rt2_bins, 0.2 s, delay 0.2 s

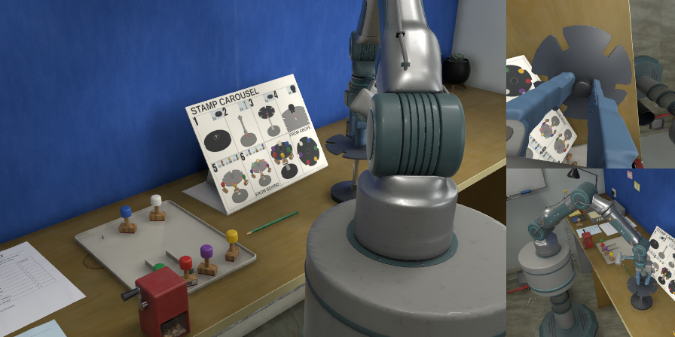R 504 -391 173, -2 1 -100, -89 46 2, 27. Base. Camera -465 636 755, 74 -52 -43, -58 -81 -1

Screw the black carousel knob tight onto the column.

0 130 130 128 127 127 76 251 128 128 128
